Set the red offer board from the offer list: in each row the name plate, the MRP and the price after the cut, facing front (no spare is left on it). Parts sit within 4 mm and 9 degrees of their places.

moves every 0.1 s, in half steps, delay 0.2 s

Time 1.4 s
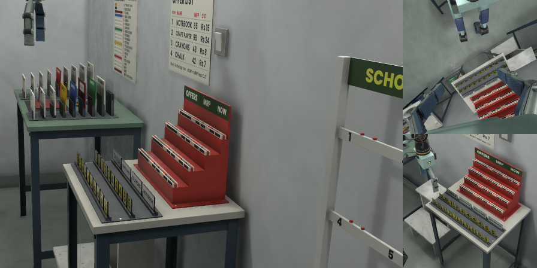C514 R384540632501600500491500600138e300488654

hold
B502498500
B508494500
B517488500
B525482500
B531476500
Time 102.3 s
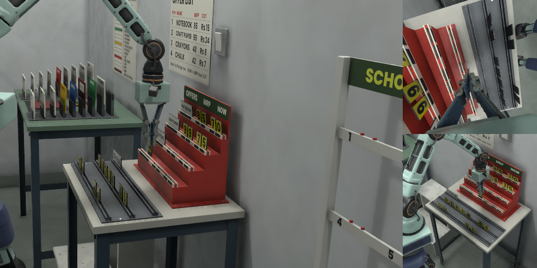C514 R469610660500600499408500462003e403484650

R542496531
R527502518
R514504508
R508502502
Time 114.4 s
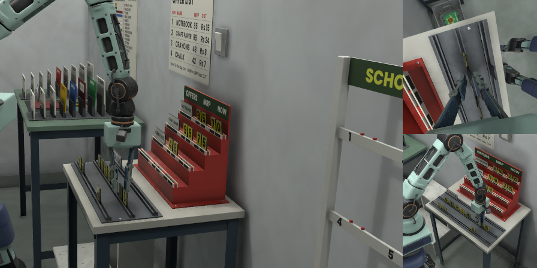C514 R448638621500600499407500462021e415488628

hold
hold
hold
hold
hold
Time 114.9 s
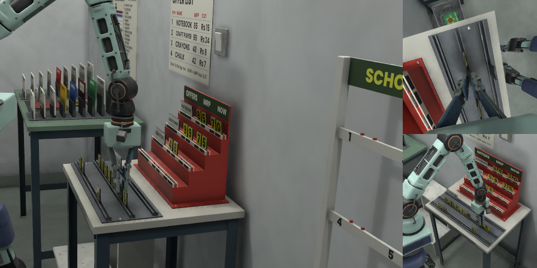C514 R448639621500600499407500462003e415488628

R500498500
R500486500
R503474499e481482512
R513456505e475476520
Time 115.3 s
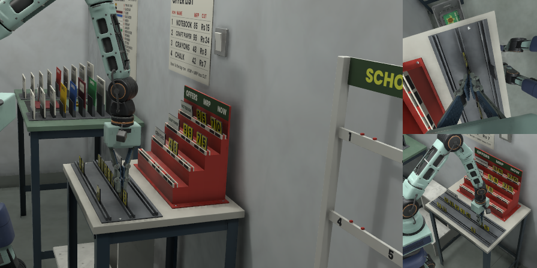C514 R448638621500600499407500462003e414487628

R530444515
R553438524
R570436531
R581440535
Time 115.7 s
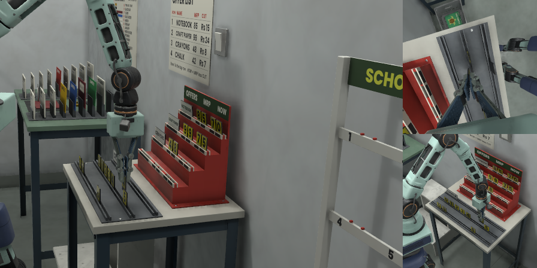C514 R453628624500600500407500462003e408482633

R587444537
R589452538
R589458538e518526522
R586468538
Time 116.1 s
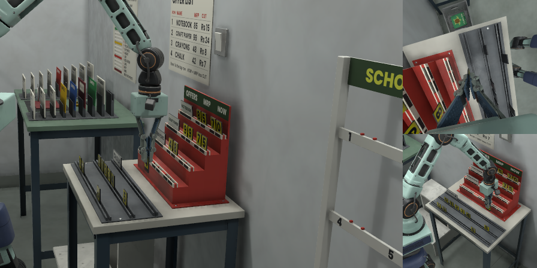C514 R470614632500600499407499462003e409484637

R579478536
R560490523
R539500513502500497500
R519504507
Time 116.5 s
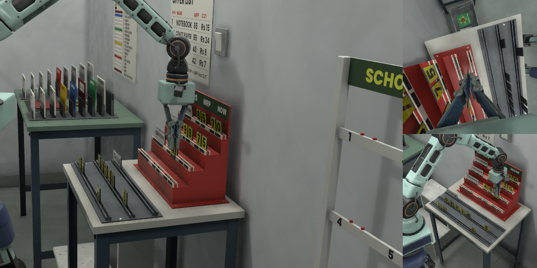C514 R488608640499600499408499462003e415492641

R509502505
hold
hold
hold
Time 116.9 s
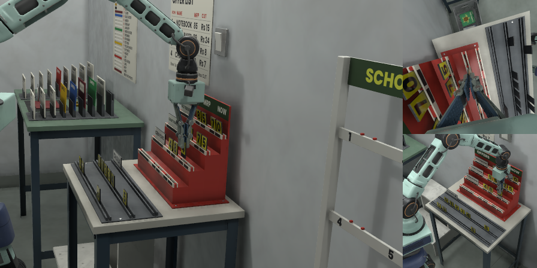C514 R492608642501600500407501462003e416493640

R500508500
R499516502
R499520502
R500518500
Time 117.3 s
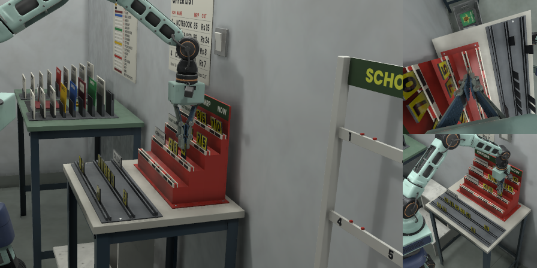C514 R492610642501600500408501462003e416494641

R500516500
R500514500499500502510
R500508500497500501506
hold
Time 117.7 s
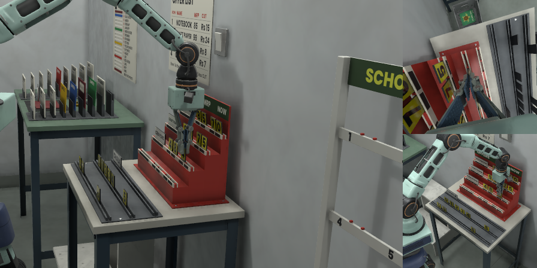C514 R492614642500600500408500462004e418496641

hold
R501498498
R500486500
R500472500
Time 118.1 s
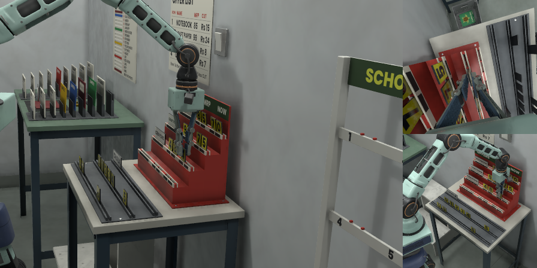C514 R492614642500600499408500462012e418496641

R495464504
R488464509
R469474521e473472515
R450488536502500501509e464468523
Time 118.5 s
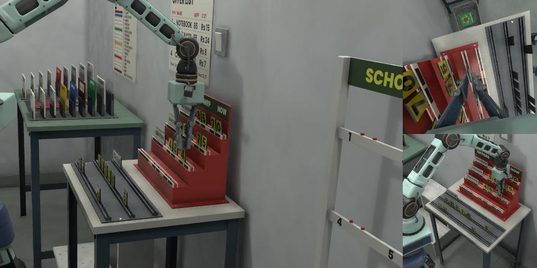C514 R491607643501600499408500462012e415492641

R432502551
R419510560
R415516564
R415520564
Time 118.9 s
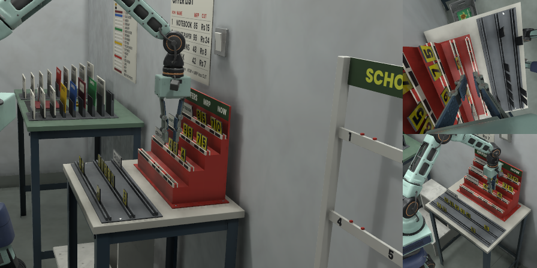C514 R477607653501600500407501462021e406485646

R417522560
R414524561
R416526562
R416530562e462496538
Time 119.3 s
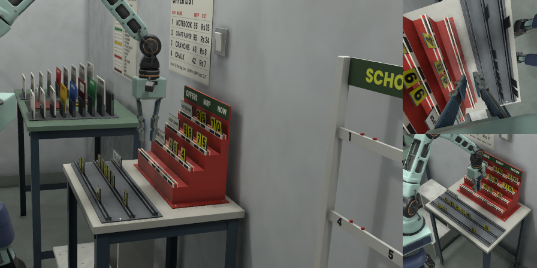C514 R458611666501600500407501462021e396480652

R417530560
R417532560
R418534561
R422536559
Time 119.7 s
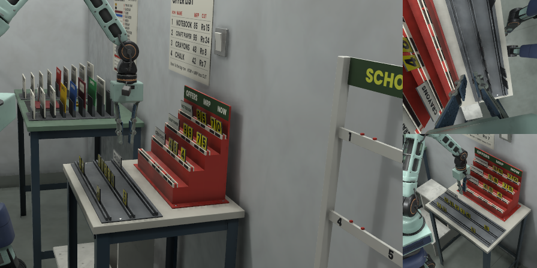C514 R439618679501600500407500462021e388479660

R428538553
R437538545
R457532531
R476524518
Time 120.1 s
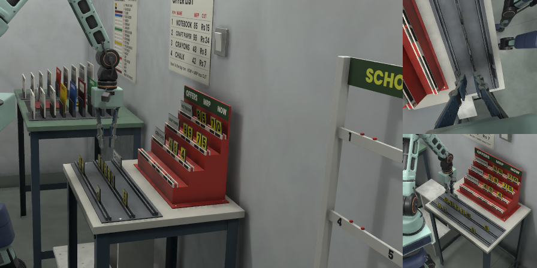C514 R423627691500600500407500462021e382482668

R489516507
hold
R500502500
hold
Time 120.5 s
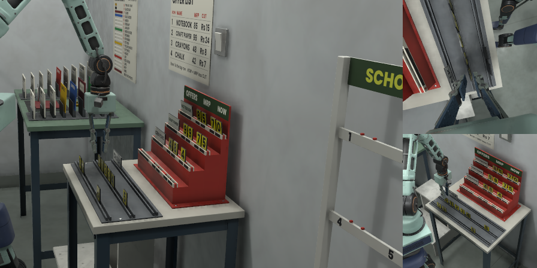C514 R419630693500600500407500462021e382484670

hold
hold
R500508500
R502518501
R502530501
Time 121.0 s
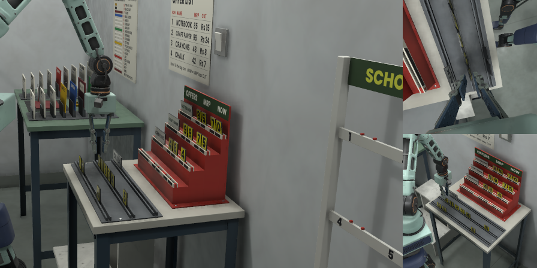C514 R419631693500600500407500462021e383484670

R500536500
R500528500
R500516500
hold
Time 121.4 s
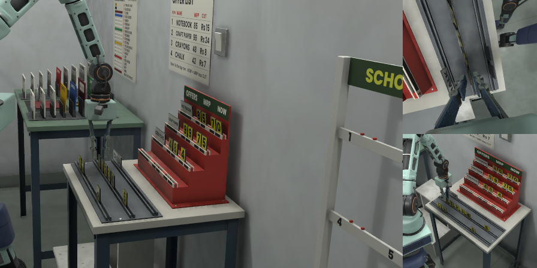C514 R419638693500600500407500462021e386489673

R500502500
hold
R500500500500500500479
hold
hold
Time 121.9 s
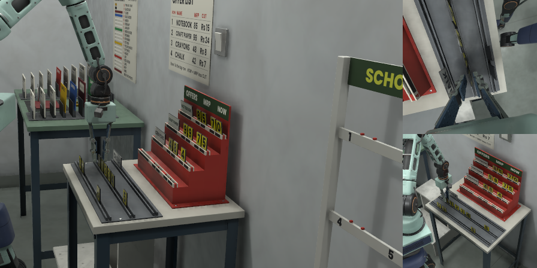C514 R419639693500600500407500462021e387489673

hold
hold
hold
R500492500e487496506
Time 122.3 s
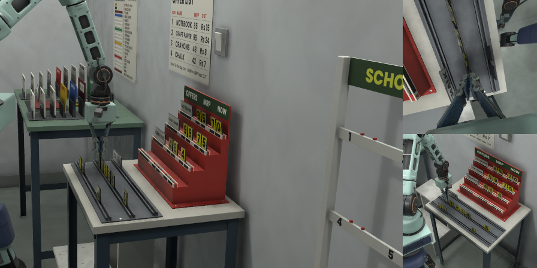C514 R419639693500600500407500462003e387489673

R500478500e481486501
R500460500e476472489
R500440500e468462479
R507434492e470458471
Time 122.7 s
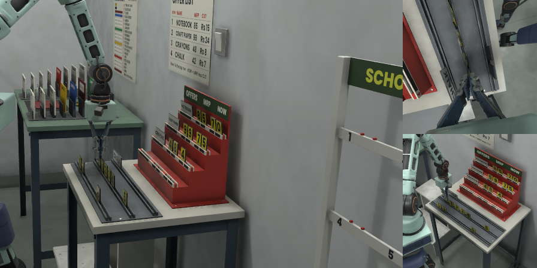C514 R419635693500600500407500462003e383486672

R519438474
R537446456
R554450439
R564458429
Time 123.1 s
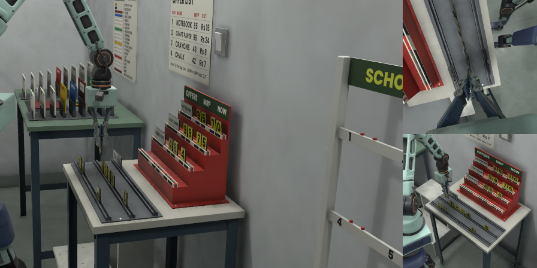C514 R422622689500600500408500462003e380478664

R569464424
R572468424
R572472424
R574474423e529502470
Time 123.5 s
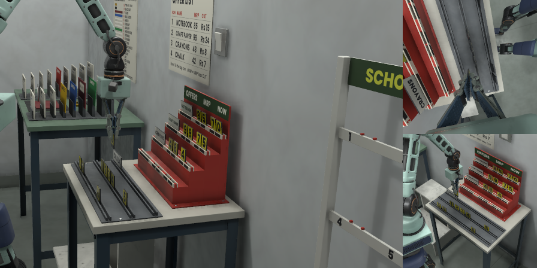C514 R437612674500600500407500462003e386474654

R576478424
R578482425
R578484425
R580486426
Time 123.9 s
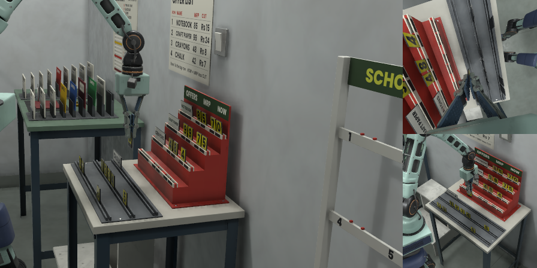C514 R454607658500600500408500462003e394475647

R582490430
R586496432
R588500435e552540482
R588506447499500497500
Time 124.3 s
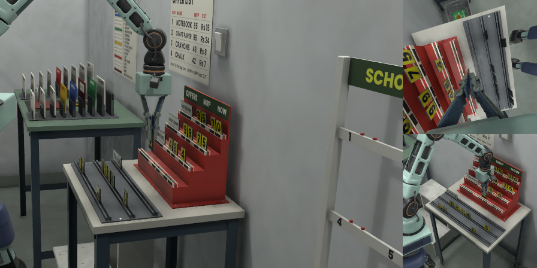C514 R472604642500600500407499462003e404481640

R585514461
R571520474
R550520490
R528514500
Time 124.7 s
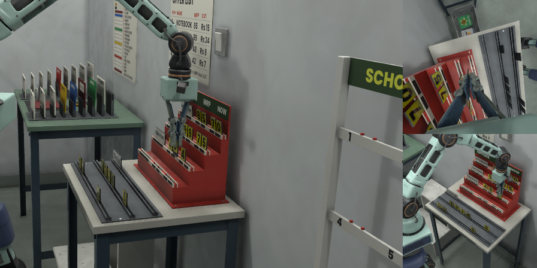C514 R490606632500600499408499462003e416492637

R512506503
R503502502
hold
hold
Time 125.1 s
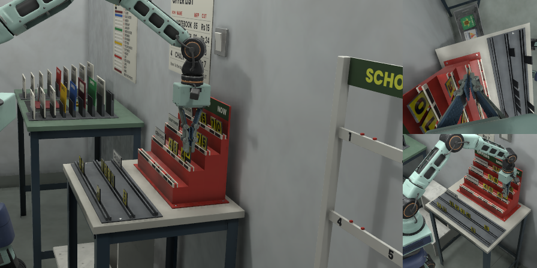C514 R496608631501600499408500462003e419496636

hold
R502508501
R502514501
R502518501
R500518500
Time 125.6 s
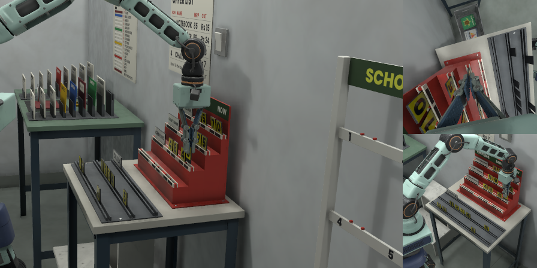C514 R496610632500600499408500462003e420497636

R500516500
R500514500500502500510
R500508500500502500506
hold
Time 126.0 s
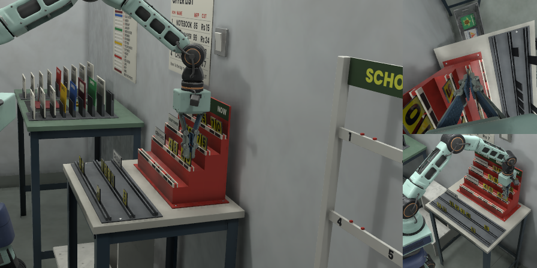C514 R496614632501600499407500462006e421498636

hold
R500496500
R500486500
R500476500
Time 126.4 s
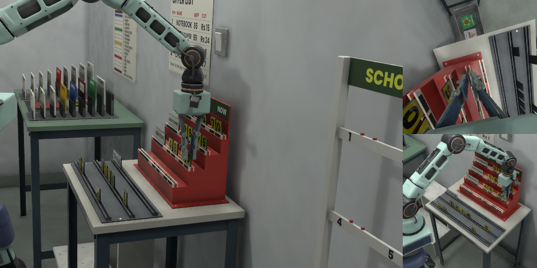C514 R496614632501600499407500463012e421498636

R496466502
R491462508
R478470526
R463484544499498502509
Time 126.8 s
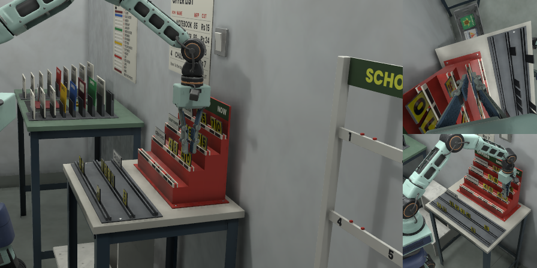C514 R495607632501600499407501463012e418494636

R448496562e464472539
R437502572500500500500
R432508578
R432510578
